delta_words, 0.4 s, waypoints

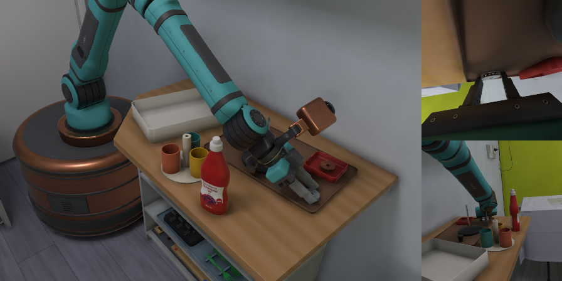R 256 586 642, 74 62 -27, 34 0 94, 41. Camera 1287, 1 57 82, 100 -2 0

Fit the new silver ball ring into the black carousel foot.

R near 1 tipaway 0 close 7
